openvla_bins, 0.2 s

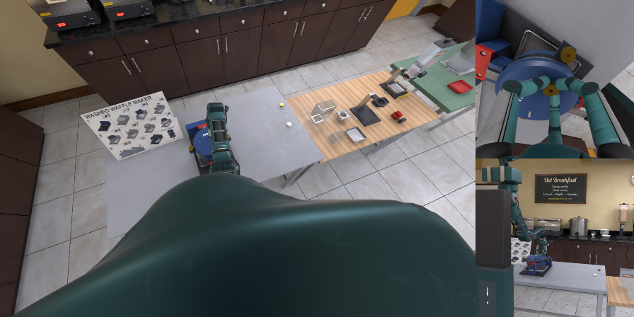R -107 -130 871, 4 50 86, 39 79 -48, 18, tips 0 -19 151, 9 5 149, -20 12 153. Base. Camera 901, 0 -43 -90

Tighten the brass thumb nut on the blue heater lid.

128 128 128 128 128 128 26 128 128 129 129 129 130 128 128 128 128 128 128
